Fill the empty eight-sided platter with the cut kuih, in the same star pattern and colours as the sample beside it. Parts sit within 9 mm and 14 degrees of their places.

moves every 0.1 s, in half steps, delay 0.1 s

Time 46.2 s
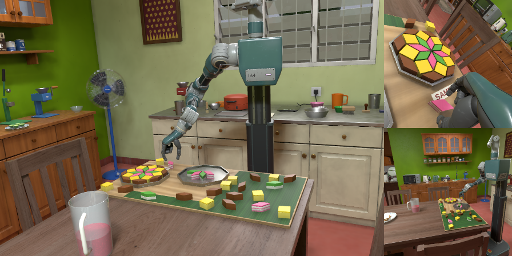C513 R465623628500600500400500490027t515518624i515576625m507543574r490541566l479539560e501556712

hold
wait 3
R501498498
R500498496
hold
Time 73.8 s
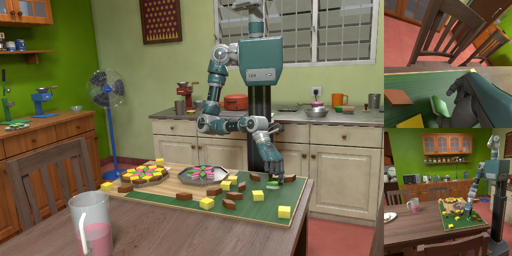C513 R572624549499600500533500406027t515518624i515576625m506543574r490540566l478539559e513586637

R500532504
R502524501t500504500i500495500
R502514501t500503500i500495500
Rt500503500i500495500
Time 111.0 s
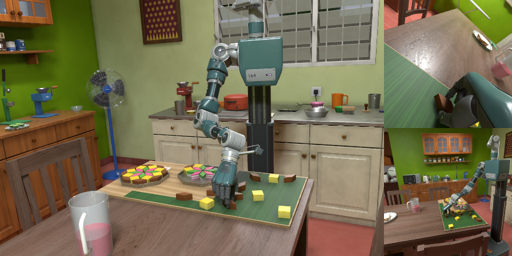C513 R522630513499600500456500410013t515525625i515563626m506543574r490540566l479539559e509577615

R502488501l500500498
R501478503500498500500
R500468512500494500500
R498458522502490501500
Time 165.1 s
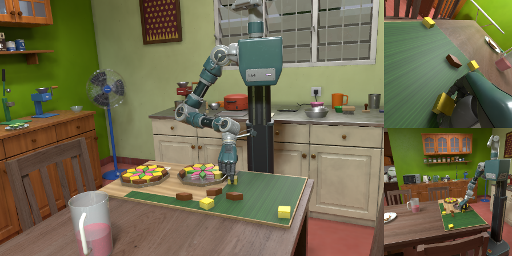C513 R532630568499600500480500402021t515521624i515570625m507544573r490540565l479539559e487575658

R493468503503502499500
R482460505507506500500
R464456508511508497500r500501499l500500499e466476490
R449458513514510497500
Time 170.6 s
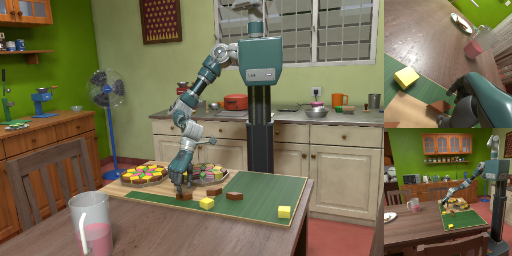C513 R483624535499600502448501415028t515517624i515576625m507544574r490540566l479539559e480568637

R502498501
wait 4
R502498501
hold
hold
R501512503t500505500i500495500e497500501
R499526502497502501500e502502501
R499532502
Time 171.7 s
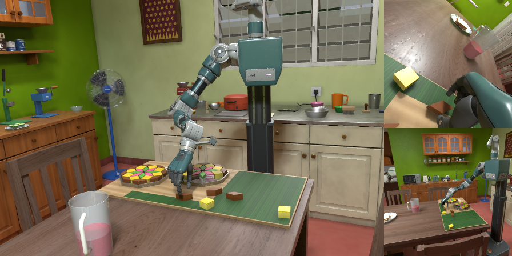C513 R482625535499600501448500415024t515520624i515573625m507544574r490540566l479539559e480568637

R503526502t500504500i500496500
R503514502i500496500
Rt500504500i500496500
Rt500504500i500496500
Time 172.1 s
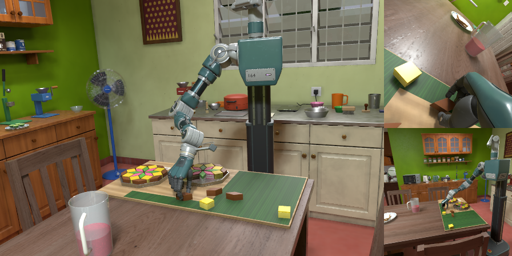C513 R482630535499600500447500415017t515524624i515569625m507544574r490540566l479539559e481569638

Rt500504500i500496500
Rt500504500i500496500
Rt500499500i500498500
Rt500501499m500500499
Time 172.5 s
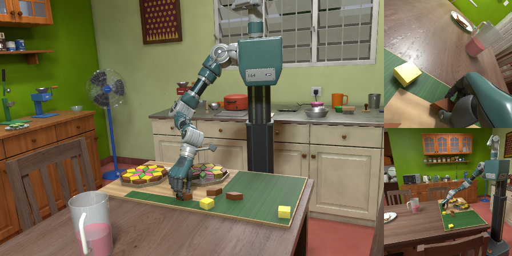C513 R482630535499600500447499415012t515527625i515566626m507544574r490540566l479539559e481569638

R502496501m500500498r500500499l500500499
R502488501t500504499i500497499r500500498l500500498
R503478502t500503500
R504466509499508502500m500500499
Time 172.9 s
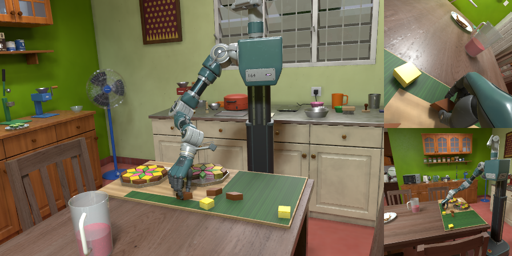C513 R482628535499600500447499415012t515527624i515565625m507544572r490540564l479539558e481569638

R503460521497518501500
R505456541496526502500
R506458558495532504500
R509468576496536507500
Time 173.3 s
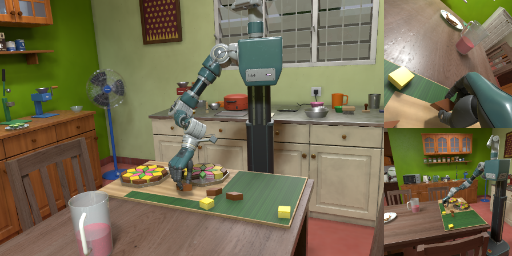C513 R482621540498600498437497423012t515527624i515565625m507544572r490540564l479539558e480569641

R510478589497536505500
R511490596497536505500e502506565
R509496598497536505500e503504563
R512502595497536508500e511506559
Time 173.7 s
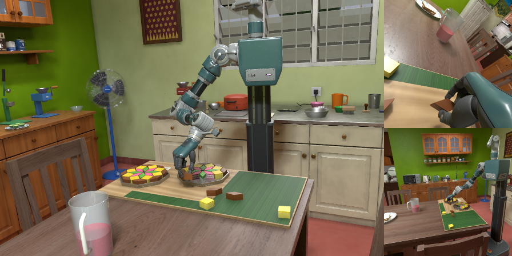C513 R484617557493600496420492441012t515528624i515564625m507544572r490540564l479539557e481571652

R511506587497536508500
R510510567499536506500
R508514547499534506500
R506510525500522504500
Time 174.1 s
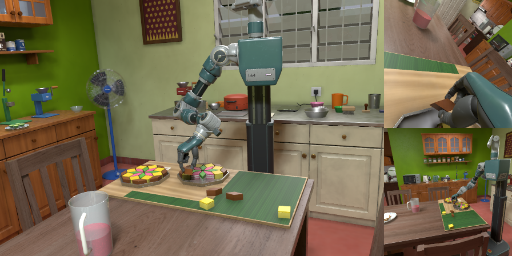C513 R485618572488599495408487462012t515528624i515564625m507544572r490540564l479539557e484573663

hold
hold
hold
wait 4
R502500501
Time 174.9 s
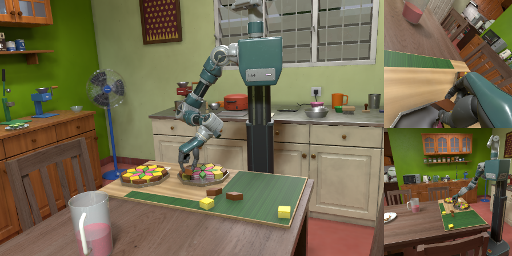C513 R485619574486599496406486468012t515528624i515564625m507544572r490540564l479539557e487575663

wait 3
R502506501
R499514502501500498500
R499526502
R499532502
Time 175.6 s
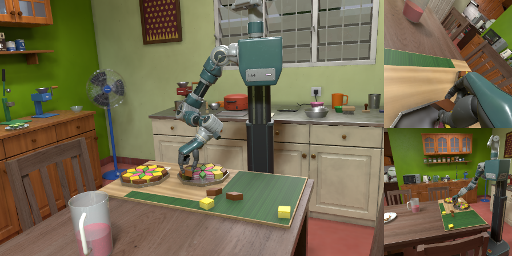C513 R485622574487599497406487468011t515528624i515564625m507544572r490540564l479539557e488575663

R500532500
R500524500
hold
R502504501
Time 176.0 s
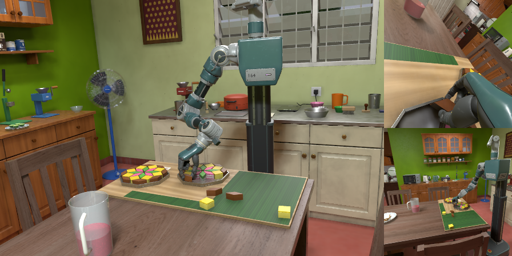C513 R485627574487599497406487468011t515528624i515564625m507544572r490540564l479539557e489576664

hold
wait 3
R502500501i500499500
R502502501t500501500
R501502503t500499500i500501500
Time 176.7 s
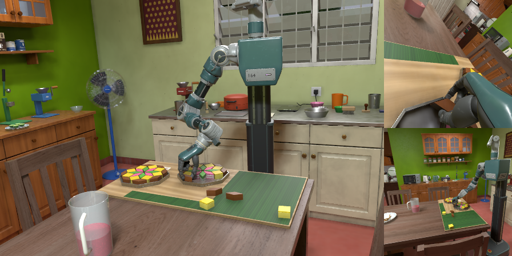C513 R485627574487599497406487468012t515528624i515565625m507544572r490540564l479539557e489576664

Rt500498500i500501500
Rt500498500i500502500
R502494501t500497500i500503500
R502480501t500494500i500506500e487492499
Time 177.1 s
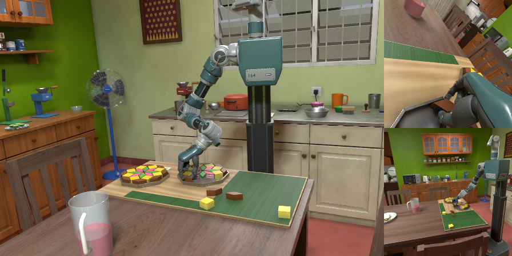C513 R485627574487599497406487468015t515525624i515567625m507544572r490540564l479539557e489576664

R503464499500498500500t500489500i500512500m500500501r500500501l500500501
R504462490500494500500t500487500i500514500m500500502r500500502l500500502
R509470478501490498500t500491500
R517482458502486497500
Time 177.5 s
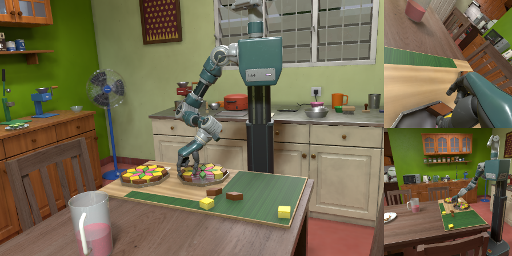C513 R485621572487599497407487465035t515513625i515581625m507544573r490540565l479539559e487575662

R522492438501484494500
R529498416501482494500
R535500399503482495500
R538500390502482497500e522508405
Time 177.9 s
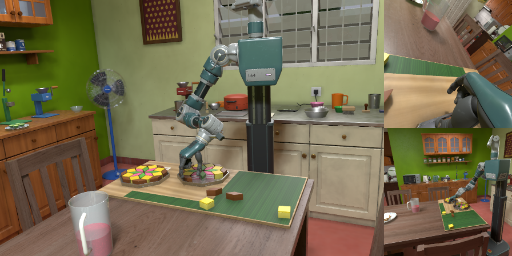C513 R489620560491600497411491455037t515511624i515582625m507544574r490540566l479539559e488576654

R538498390502482497500
R537498391501480494500
R538498394501480494500
R536506397501482494500
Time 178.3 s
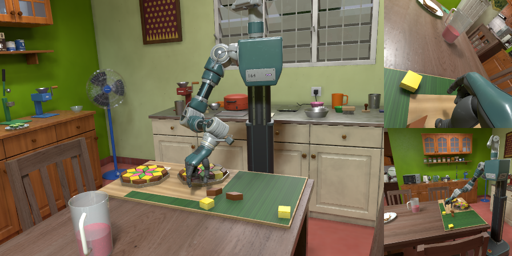C513 R497620535495600499418495443037t515511624i515582625m507544574r490540566l479539559e495577630

R534512404502482497500
R526514424502482497500
R518512448502482497500
R509508478
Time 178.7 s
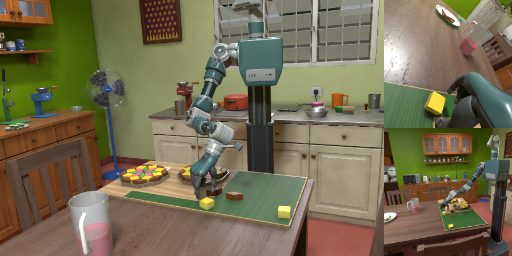C513 R502623518498600501426499433037t515511624i515582625m507544574r490540566l479539559e501574617

hold
hold
R502498501
hold
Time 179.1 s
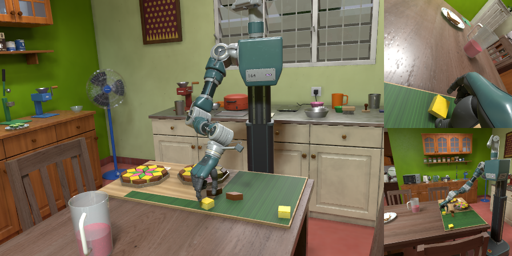C513 R503623518498600501427499432037t515511624i515582625m507544574r490540566l479539559e501574616

R502506501500498500500t500506500i500495500
R502520501
R502530501500498500500t500506500i500495500
R502528501t500504500i500495500
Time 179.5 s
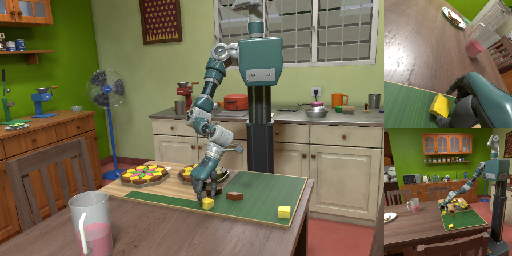C513 R503626518499600501428499431030t515516625i515578625m507544574r490540566l479539559e501574616

R502518501500498500500t500504500i500495500
Rt500504500i500495500
Rt500504500i500495500
R502498501t500504500i500495500
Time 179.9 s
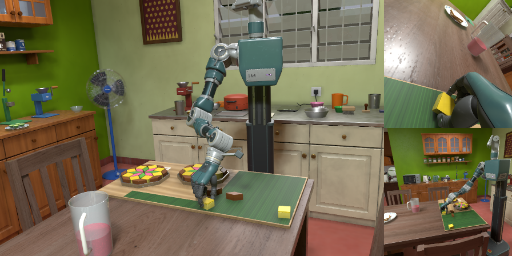C513 R503629517499600501428500430022t515521625i515572625m507544574r490540566l479539559e502575617

Rt500501500i500499500
Rt500502499i500498499m500500499r500500499l500500499
Rt500504499i500496499m500500498r500501498l500500498
R502496501
R502492501i500497500r500500498
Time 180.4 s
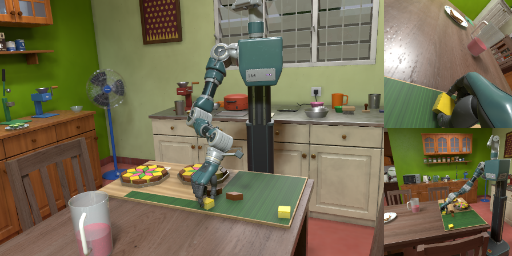C513 R503629517499600501428500430021t515522624i515571625m507544572r490541564l478539558e502575617

R502484501m500500499e489494498
R500472504501496498500
R498462511502486497500
R499456521505476496500
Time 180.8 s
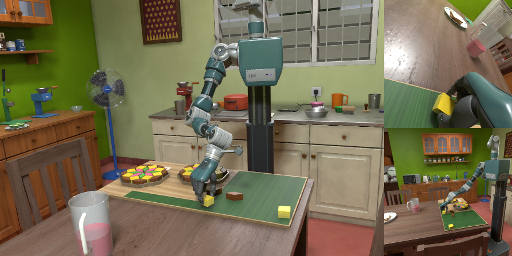C513 R503626518499600501430501429020t515522624i515571625m507544571r490540563l478539557e500574617

R497456536506468494500
R494460551509464494500
R491470563511462493500
R491482570511462493500
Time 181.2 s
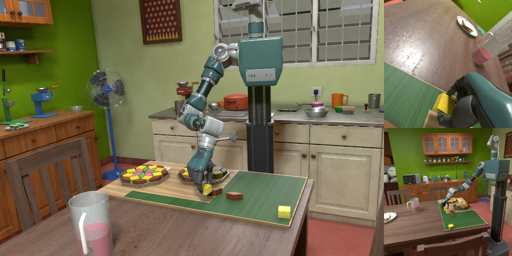C513 R501618526502600506447507416020t515522624i515570625m507544571r490540563l478539557e491572623

R492492573510462495500
R492498573510462495500
R492500573512462496500
R492498573514464497500e450464549
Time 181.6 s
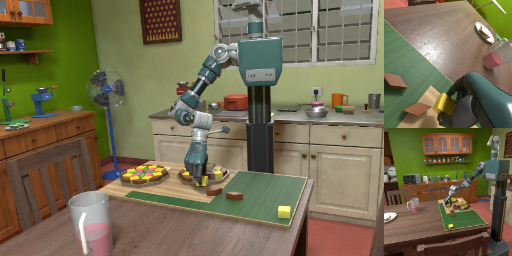C513 R499617542503599516474516405020t515522624i515570625m507544571r490540563l478539557e478567637

R493498571513464499500e451460547
R492500573513462499500
R492500573513462499500
R493500571512462500500
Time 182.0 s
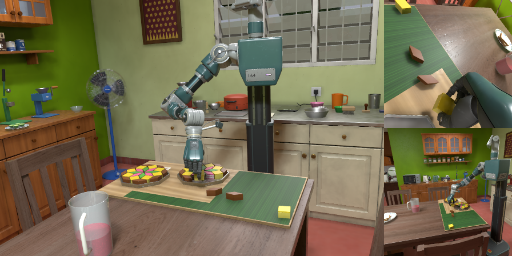C513 R497617555499597524496524403020t515523624i515570625m507544571r490540563l478539557e471561644

R495500568512462500500
R497502557512462500500
R498506544512464503500
R500508526510472504500
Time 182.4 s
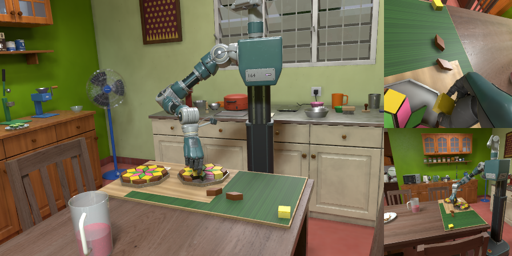C513 R495617568492595531521532407020t515523624i515570625m507544571r490540563l478539557e465554651

R503504511506484501500
hold
R502498501
hold
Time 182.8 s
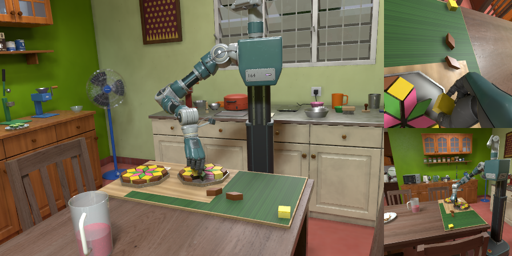C513 R495618570488594533530535411020t515523624i515570625m507544571r490540563l478539557e464552651

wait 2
R501506503
R500514507497500501500
R499526513
R498532515
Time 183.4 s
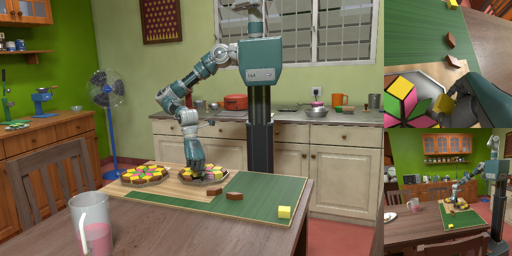C513 R495620571488594532530534411020t515523624i515570625m507544571r490540563l478539557e464553652

R497532512
R499524509
R501512506
hold
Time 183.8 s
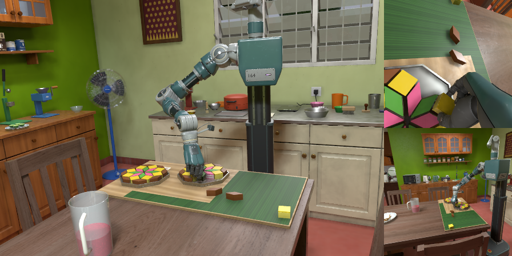C513 R494626573488594532530534411020t515523624i515570625m507544571r490540563l478539557e465554654

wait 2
R501500503t499501500i500498500
R501502503t501500500i500499500
Rt500499500i500501500
R503502502t500498500i500502500
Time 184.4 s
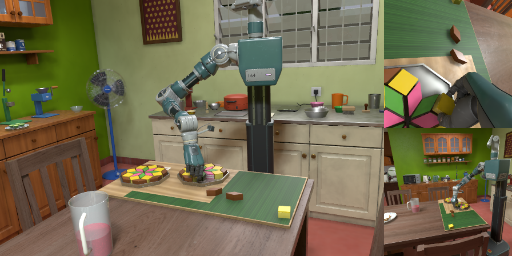C513 R494626573488594532530534411020t515522624i515571626m507544571r490540563l478539557e465554654

R503500502t500497500i500503500
R503494502t500496500i500504500
R502480501t500497500i500504500m500500502r500500502l500500501
R502466501l500500502
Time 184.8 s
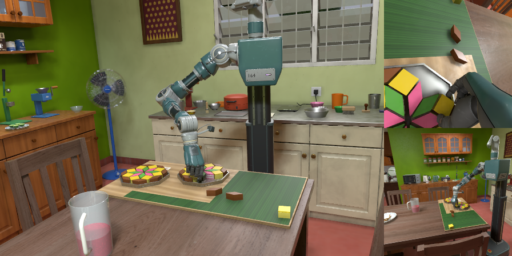C513 R494626573488594532530534411026t515519624i515575626m507544571r490540563l478539557e465553654

R506466494496508500500m499500502r500500502
R513476487494518499500m499500502
R523488474492530497500r500500501
R533496462489536498500m500500501
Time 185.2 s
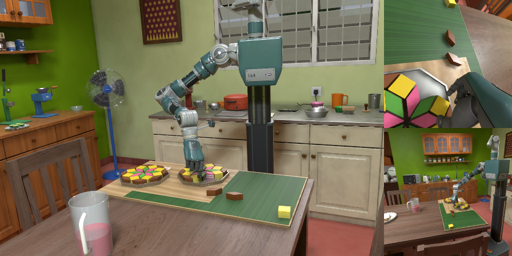C513 R495620571491595530523532408028t515518624i515576626m506544574r490540565l478539559e465554654

R546498446487538499500
R554500437487538499500
R560498431486538500500
R560498431486538500500
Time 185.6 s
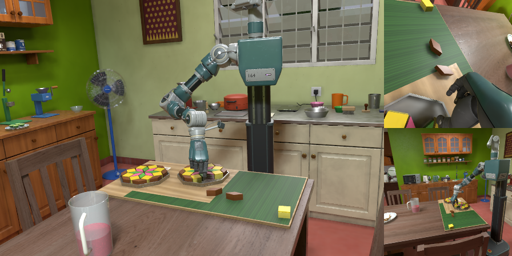C513 R504620560499597523498523403028t515518624i515577626m506544574r490540566l478539559e474564647

R560498431486538503500
R560500431486538503500
R561500429488538504500
R560500431488538504500
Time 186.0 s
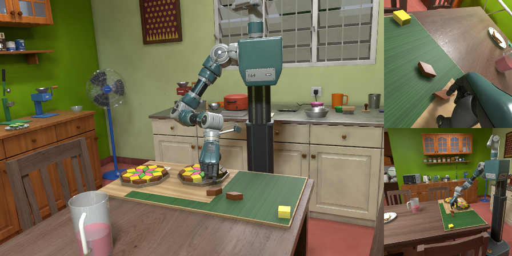C513 R515620547503599515476515404028t515518624i515577626m506544574r490540566l478539559e484572639

R558506435487538506500
R554512440487538509500
R543516454487538509500
R531514470490534508500
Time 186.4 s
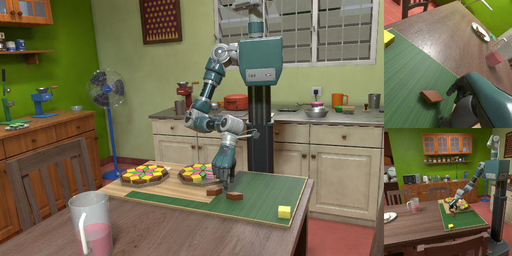C513 R526622533502600506451506413028t515518624i515577626m506544574r490540566l478539559e501579628

R516510486492522505500
hold
hold
hold
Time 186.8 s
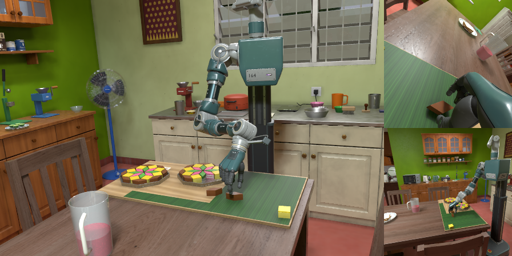C513 R530624529499600500437499422028t515518624i515577626m506544574r490540566l478539559e510581624

hold
R502514501t500503500i500496500
R501528503t500505500i500494500e498500499
R501534503i500494500
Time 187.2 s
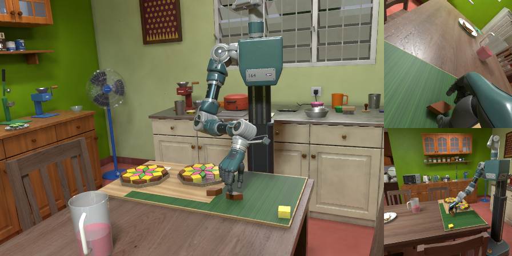C513 R530624529499600500438499422027t515518624i515576626m506544574r490540566l478539559e510581624

R502526501t500504500i500494500
Rt500504500i500494500
R503504502t500504500i500493500
Rt500504500i500493500
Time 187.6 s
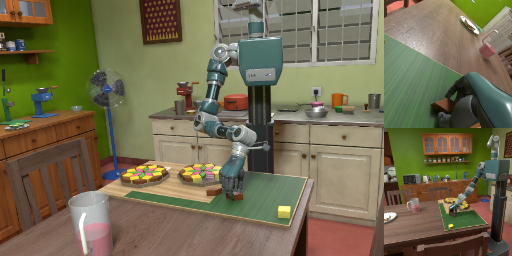C513 R530630529499600500438500422018t515523624i515568626m506544574r490540566l478539559e510581624

Rt499504500i500493500
Rt499500500i500497499
Rt500502499i500497498m500500499r500500499l501500499
R502498501m500500498
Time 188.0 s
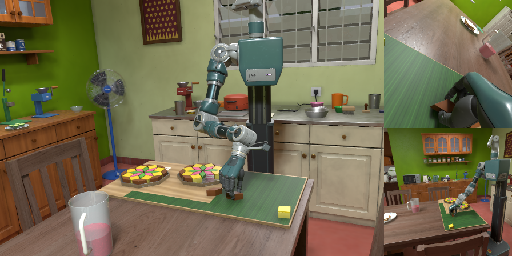C513 R530630529499600500438499422013t515525625i515563626m506544574r490540566l478539559e510581624

R502496501r500500498
R502488501i500498500m500500498l500500499
R501478503
R496468510499498502500
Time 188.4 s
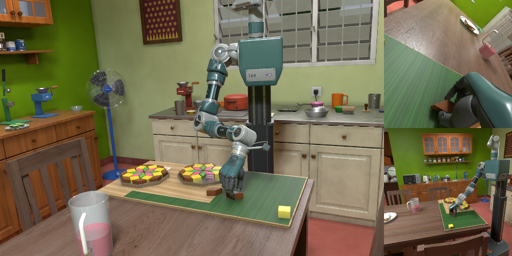C513 R530629529499600500438499422013t515525624i515563625m506544572r490540564l479539558e510581624

R488460519498496503500
R476456539496492502500
R463458555495490504500
R449468574495488504500e427488575
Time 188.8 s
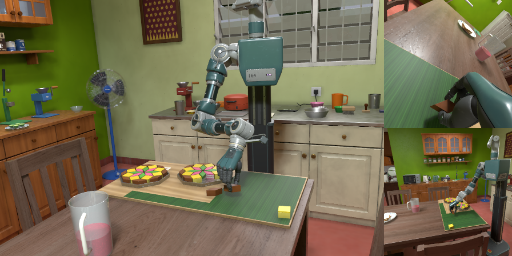C513 R526621534497600498440497420013t515526624i515563626m506544572r491540564l479539558e502581631

R440480588494488506500e419480591
R436490594495488504500e416470603
R436496594495488504500e421460607
R438500591493490503500e425448604
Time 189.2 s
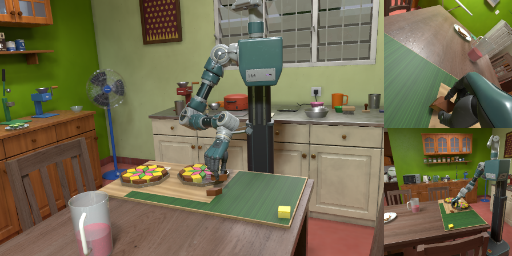C513 R515617548495600495447493416013t515526624i515563626m506544572r491540564l479539558e490577645

R444504585493490503500
R457508565493488503500
R471512546495488504500
R486508522
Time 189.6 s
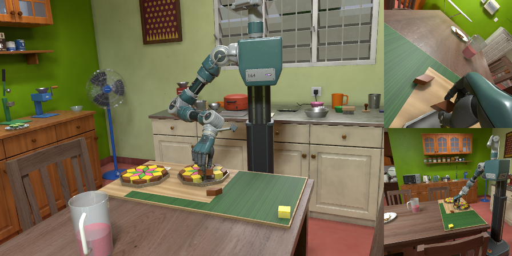C513 R504618565494599490453488412013t515526624i515562625m506544572r491540564l479539558e477567664

hold
hold
hold
R502500501
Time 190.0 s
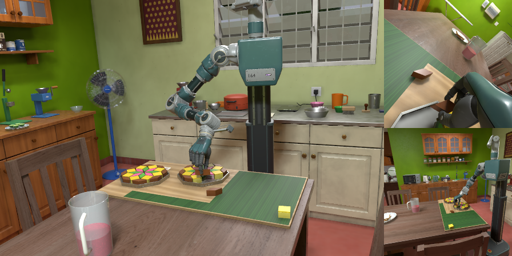C513 R502619567493599489456487411013t515526624i515562625m506544572r491540564l479539558e475564668

hold
hold
R501500503
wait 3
R502506497501500506500
